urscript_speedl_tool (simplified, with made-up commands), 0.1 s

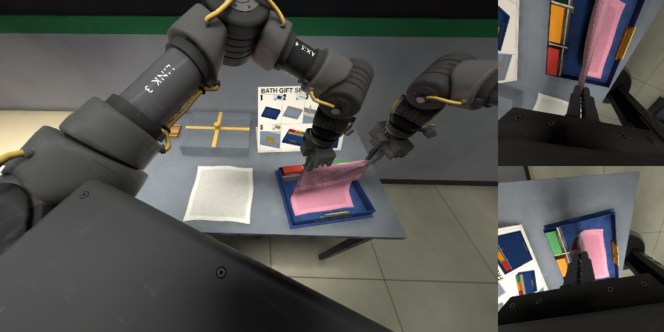R 413 470 366, -1 100 0, 14 0 -99, 4. L 196 470 336, 0 100 0, 13 0 -99, 4. Base. Head 25 54. Camera 682, 0 81 58, 100 0 0

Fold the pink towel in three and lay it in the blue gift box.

right: speedl(in_tool([-0.002, -0.107, 0.112, 0.00, 0.00, 0.00]), a=5)
right: rq_move(255)
left: speedl(in_tool([0.000, -0.100, 0.116, 0.00, 0.00, 0.00]), a=5)
left: rq_move(249)
set_base([0.000, 0.000, 0.00])
set_head([0.00, 0.00])
